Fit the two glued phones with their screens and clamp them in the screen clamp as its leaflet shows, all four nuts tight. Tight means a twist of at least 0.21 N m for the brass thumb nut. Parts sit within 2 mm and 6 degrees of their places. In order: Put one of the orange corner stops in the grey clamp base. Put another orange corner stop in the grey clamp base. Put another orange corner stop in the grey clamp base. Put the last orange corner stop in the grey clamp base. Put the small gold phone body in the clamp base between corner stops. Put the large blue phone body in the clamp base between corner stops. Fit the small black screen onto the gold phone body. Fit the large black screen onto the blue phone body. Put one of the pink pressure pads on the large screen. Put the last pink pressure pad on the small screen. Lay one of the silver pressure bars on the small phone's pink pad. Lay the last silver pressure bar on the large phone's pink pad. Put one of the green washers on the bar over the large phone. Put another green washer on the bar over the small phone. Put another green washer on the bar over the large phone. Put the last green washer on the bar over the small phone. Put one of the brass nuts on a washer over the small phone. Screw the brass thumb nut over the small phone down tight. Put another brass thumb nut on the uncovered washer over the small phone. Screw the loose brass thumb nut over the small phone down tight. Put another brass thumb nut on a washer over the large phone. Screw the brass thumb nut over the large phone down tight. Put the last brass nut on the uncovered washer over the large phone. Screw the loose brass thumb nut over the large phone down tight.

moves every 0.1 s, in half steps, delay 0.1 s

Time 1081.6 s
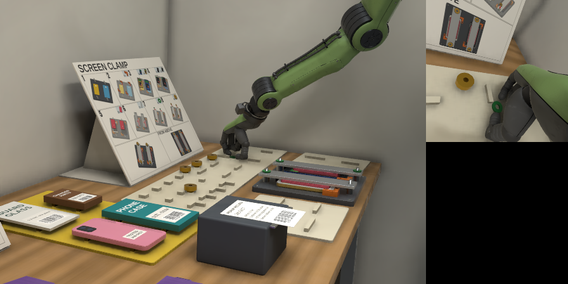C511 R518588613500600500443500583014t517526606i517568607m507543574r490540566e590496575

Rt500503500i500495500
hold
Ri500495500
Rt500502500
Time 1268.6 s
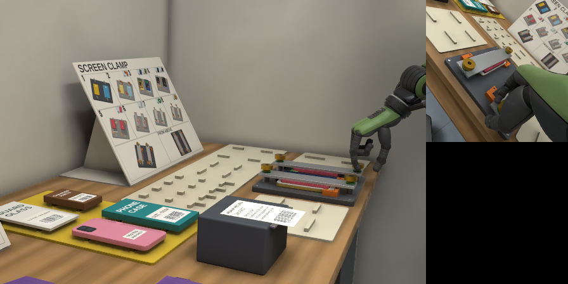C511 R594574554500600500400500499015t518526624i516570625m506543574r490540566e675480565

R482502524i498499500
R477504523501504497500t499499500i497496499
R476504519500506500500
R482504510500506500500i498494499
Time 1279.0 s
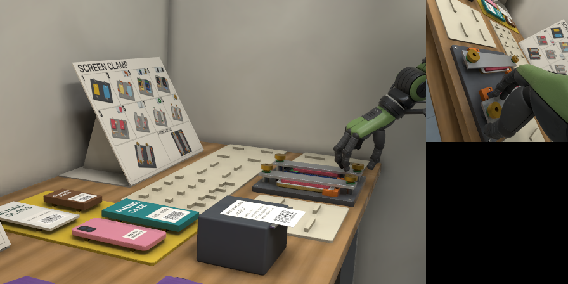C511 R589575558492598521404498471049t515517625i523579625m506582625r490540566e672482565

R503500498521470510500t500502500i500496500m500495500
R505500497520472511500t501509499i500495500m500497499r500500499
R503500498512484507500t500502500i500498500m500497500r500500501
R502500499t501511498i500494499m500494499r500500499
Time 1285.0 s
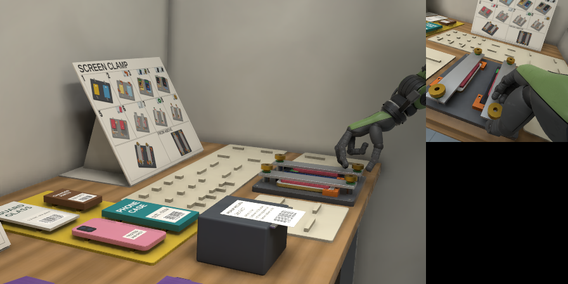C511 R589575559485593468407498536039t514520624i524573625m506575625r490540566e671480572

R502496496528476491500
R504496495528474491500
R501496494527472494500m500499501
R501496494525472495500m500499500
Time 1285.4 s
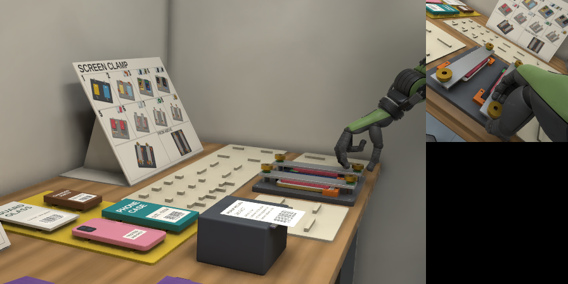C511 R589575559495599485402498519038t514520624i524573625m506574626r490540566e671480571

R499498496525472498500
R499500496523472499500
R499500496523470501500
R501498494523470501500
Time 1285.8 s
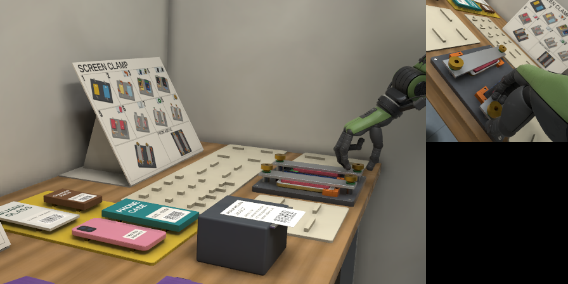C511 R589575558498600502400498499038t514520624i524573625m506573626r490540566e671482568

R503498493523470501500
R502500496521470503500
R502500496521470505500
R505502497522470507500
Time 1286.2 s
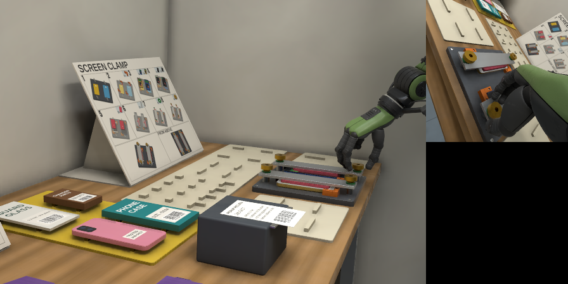C511 R589575558494598517403498477038t514520624i524573625m506573626r490540566e672482566

R505502497522470507500
R503500498519472506500
R501498497512484504500
R502500499504494502500
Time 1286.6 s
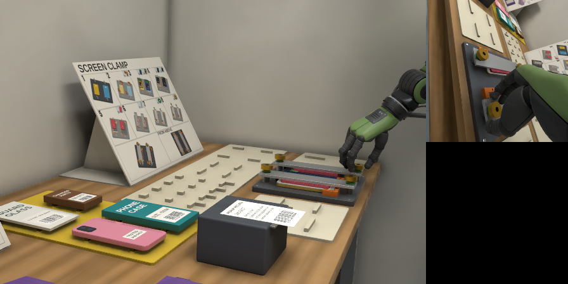C511 R589575558485595529409499458038t514520624i524573625m506573626r490540566e673482564

hold
R500500500t501504500i500496500m500494499
hold
Rt500504500
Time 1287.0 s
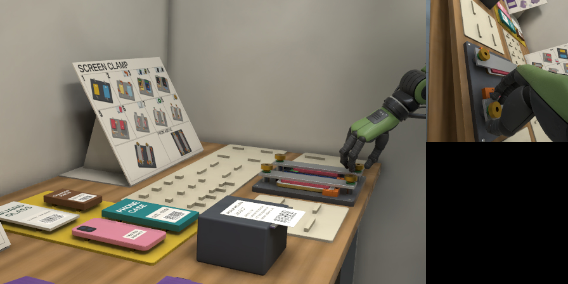C511 R589575558484594529410498457034t515522624i524571625m506571625r490540566e673482563

Rt500504500i500496500m500495500
Rt500504500
Rt500504500i500496500m500496500
Rt500504500i500496500m500501500
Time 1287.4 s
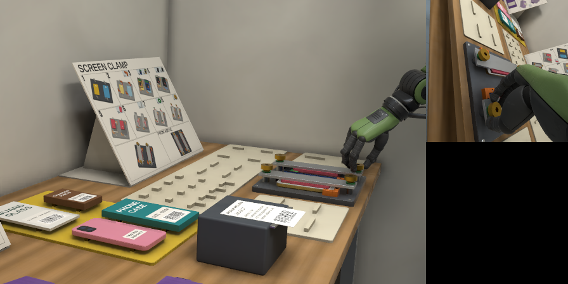C511 R589575558484594529410498457024t515526624i524566625m506566625r490540566e673482563

Rt500504500i500496500
Rt500499500i500496500
Rt501508498i499497499m500495499
Rt502523493i498490497m500488496r500500497
Rt504535485i497484494m499482493
R500500500499502498500t504535484i498483493m499482492r500500497
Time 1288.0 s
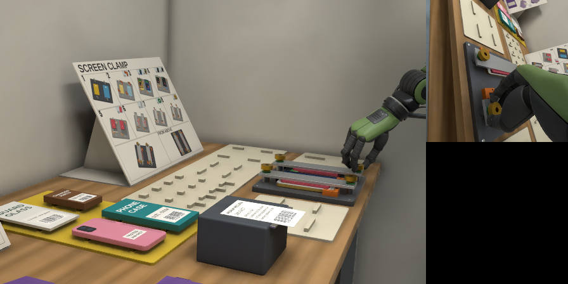C511 R589575558484594529410498457019t515530624i523563625m506565625r490540564e673482563

R498500501492512496500t504535484i498482493m499481492r500500497
R495500503484522494500m499480491
R495498503481528494500t504531487i497485495m499482493r500500497
R497498502481528494500t503525490i497489496m500486494r500501497
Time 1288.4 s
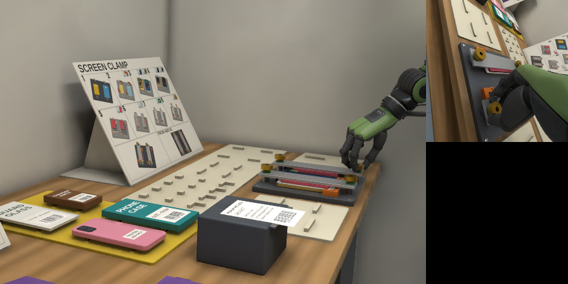C511 R590575558490597523406498467017t514531624i525562625m505564625r490540561e673482564

R497498502479528495500i496488496
R495500503481528496500t505528489i496486495m501485494r500501497
R496500505481528496500t507531486i496484494m500483492r500501498
R496500505479528497500t509535484i496482493m499481491
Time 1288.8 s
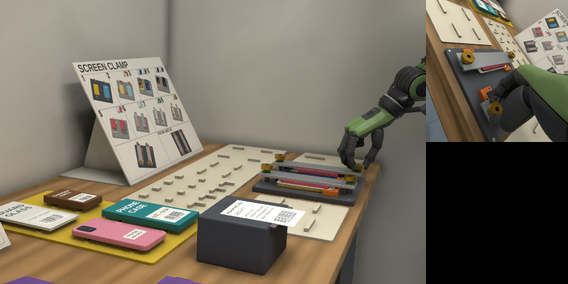C511 R589575558497599511401498486017t512531624i525562625m506564625r490541557e672482566

R497500507477528499500r500501499
R497500507478528500500r500501499
R497500507477528501500t511535484
R497500507477528501500
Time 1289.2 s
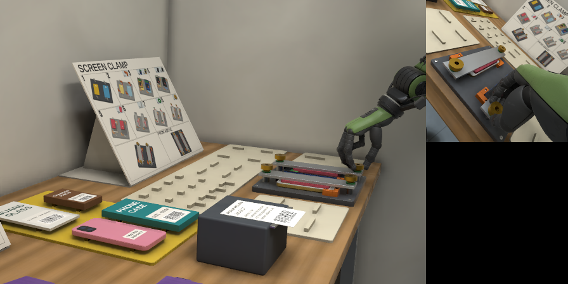C511 R589575558498600496400498505016t510531624i525562625m505564625r490543556e671481568

R498500508479526502500
R498500508479522502500t513535484
R500502507481520504500
R499502506480520506500t514535484i496481492
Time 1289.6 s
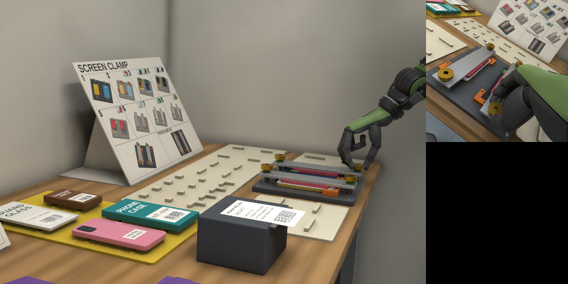C511 R589575558494598482402498522016t510531624i524563625m505563625r490543556e671480571

R501502504478520507500
R501502504480518506500
R499502503488512503500t516535483i497480492m500483493
hold
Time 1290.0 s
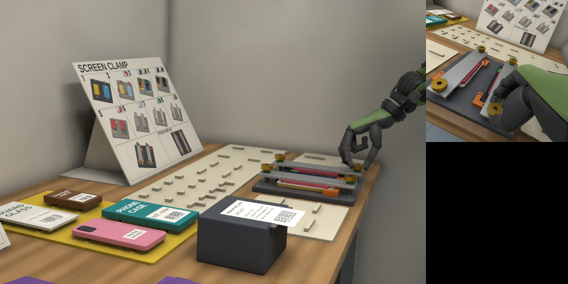C511 R589574559487595470406498534016t509531624i524563625m506563624r490543556e671479572

hold
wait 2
Rt517535483i496479491m498482492
R496502498
R495502496
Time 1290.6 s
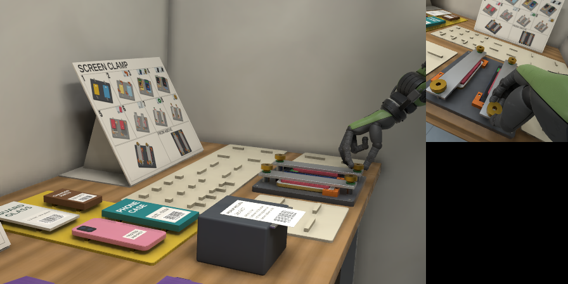C511 R589575559487594469406498534016t510532623i525563625m507563625r490543556e671479572

Rt518536482m500483492
hold
R495500496498502501500
Rt517535484m499484493
Rt510517495i497490497m499492497
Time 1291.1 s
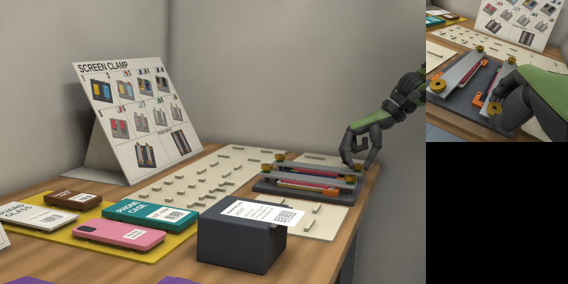C511 R589575559487594469406498534016t511531624i526563625m507563625r490543556e671479572

Rt499500500i500501500m499500500
Rt500499500i500502500m500502500
Rt501498500i500503500m500503500
Rt502497500i500504500m500504500
Rt504492500i500508500m500508500r500499503
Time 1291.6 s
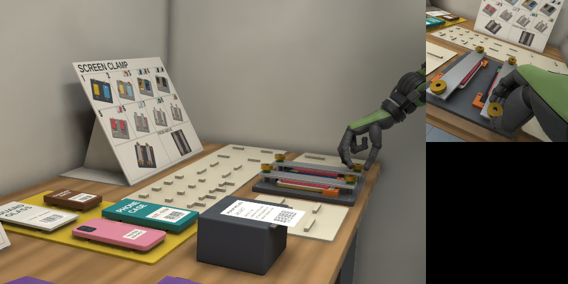C511 R589575559487594469406498535021t509528624i526564625m506565625r490543556e671479572

Rt506491500i499508500r500499505
Rt506493500r500499505
Rt503498500r500499506
Ri499500500r500499505
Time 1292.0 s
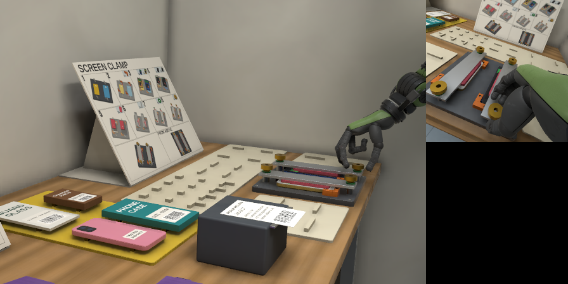C511 R589575558487594469406498535038t514519624i525573626m506573625r490542560e671480572

Rr500499504
Rt500501501
Rr500499501
Rt500501500
Rr500500501
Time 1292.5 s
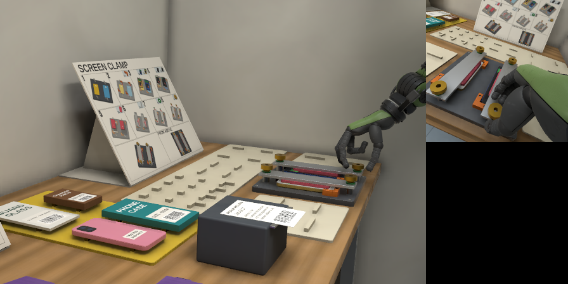C511 R589575559487594469406498535038t515520625i524573625m506573625r490540566e671480572

hold
hold
R503500501
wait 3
R498480494499498498500
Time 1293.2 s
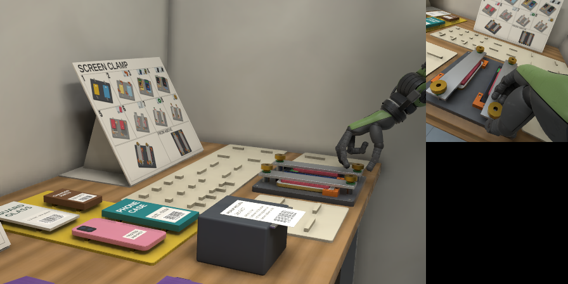C511 R589575559487594469406498535037t515521624i524573625m506573625r490540566e671480572

R496458483501494497500
R491438458505488497500
R485428435511486498500t500495500i500505500m500505500
R484420419514488495500t500487500i500512500m500512500
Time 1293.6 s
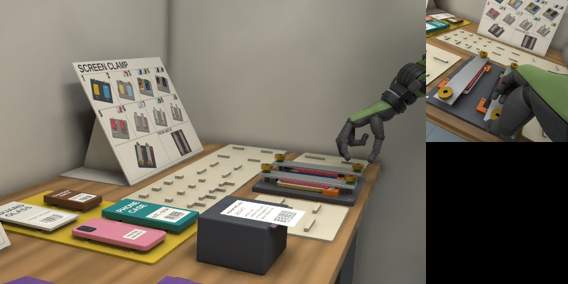C511 R588568555489595470405499531037t515521624i524573625m506573625r490540566e673476574

R484418416514490495500i500512500
R487424424514492495500
R488434436512494497500
R492448452508494497500
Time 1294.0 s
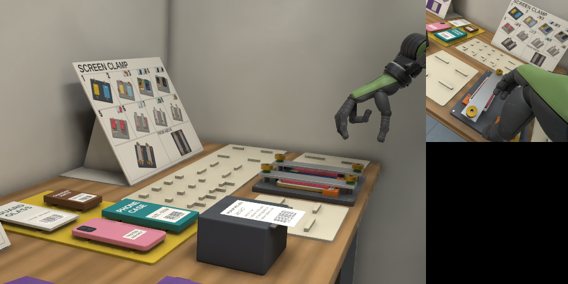C511 R585552539494598479403500524061t515509624i524585626m506585625r490540566e679479559

R496460466506496498500
R498478482
R501492494
R501500502500500500500
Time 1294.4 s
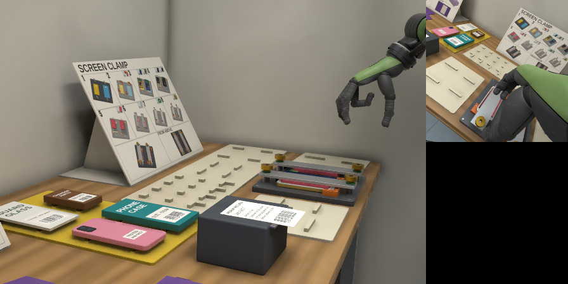C511 R583544531497599483402500521062t515508624i524586626m506585625r490540566e681481542

hold
hold
hold
hold
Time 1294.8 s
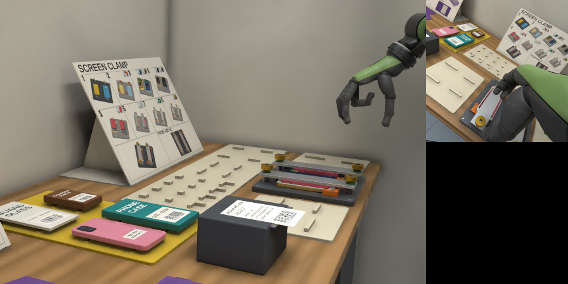C511 R583544531497598483402500521062t515508624i524586626m506585625r490540566e681481543

hold
hold
hold
hold
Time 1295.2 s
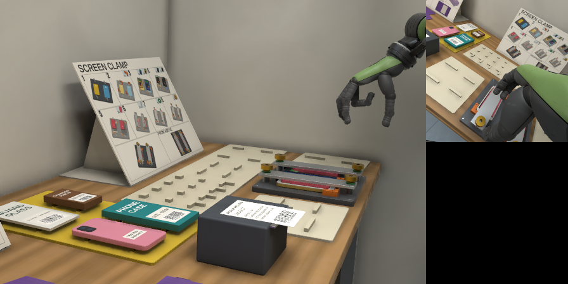C511 R584544531497598483402500521062t515508624i524586626m506585625r490540566e681481543

hold
hold
hold
hold
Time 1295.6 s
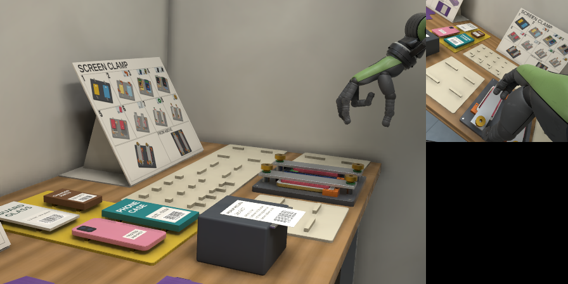C511 R584544531497598483402500521062t515508624i524586626m506585625r490540566e681481543

done
